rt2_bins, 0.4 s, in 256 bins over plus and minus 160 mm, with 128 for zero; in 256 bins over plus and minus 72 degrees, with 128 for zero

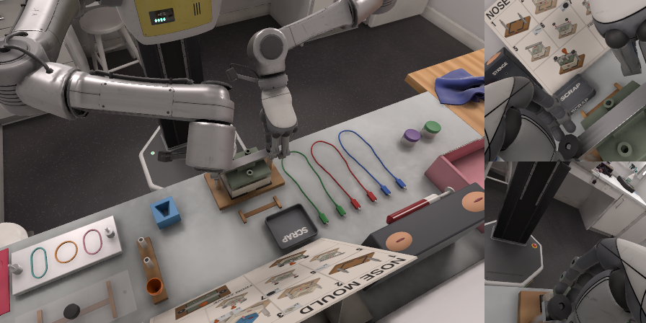R 592 -70 113, 0 -1 -100, -86 52 -1, 31, tips 15 26 134, 26 73 136, 6 72 136, -11 47 61. L 592 78 114, 0 1 -100, -100 9 1, 31, tips 15 -27 134, 26 -74 136, 7 -73 135, -11 -46 61. Base. Camera 1002 -200 716, -53 26 -81, 42 91 1

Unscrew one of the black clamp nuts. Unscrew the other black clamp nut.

0 128 128 128 128 128 55 170 128 129 128 128 128 128 128 128 128 128 126 133 127 129 127 128 128 53 170 129 127 128 127 128 128 128 128 128 128 129 133 128 128 128
